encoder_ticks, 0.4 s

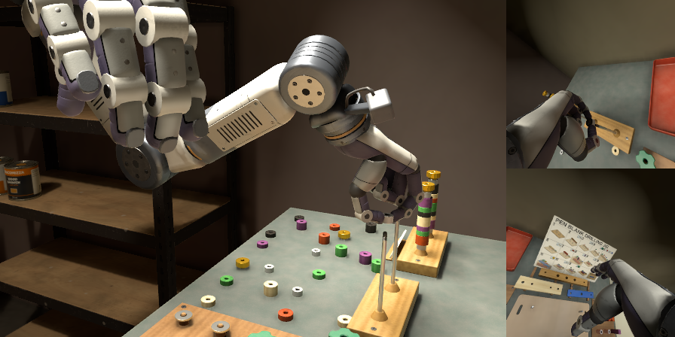R joints 79 6 -67 80 -140 94 -118, 633 53 356, 0 0 -100, 100 0 0, 96, tips 15 -12 123, 21 106 124, 4 106 125, -13 107 122, -28 104 102. L joints 25 18 6 91 -17 -97 53, 565 459 157, 0 -1 -100, -36 -93 0, 4, tips 18 -33 106, 18 -60 108, 6 -45 63, -10 -42 56, -22 -42 51. Torso joints 855. Camera 870 -72 387, -70 67 -25, 69 72 0
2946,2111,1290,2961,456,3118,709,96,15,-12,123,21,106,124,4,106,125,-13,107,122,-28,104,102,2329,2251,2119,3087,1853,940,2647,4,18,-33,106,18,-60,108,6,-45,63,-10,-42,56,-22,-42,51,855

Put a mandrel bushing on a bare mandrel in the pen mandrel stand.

2946,2111,1290,2960,456,3118,709,96,15,-12,123,21,106,124,4,106,125,-13,107,122,-28,104,102,2319,2247,2120,3081,1850,955,2655,0,18,-35,105,19,-55,106,6,-45,63,-10,-41,57,-22,-42,50,855
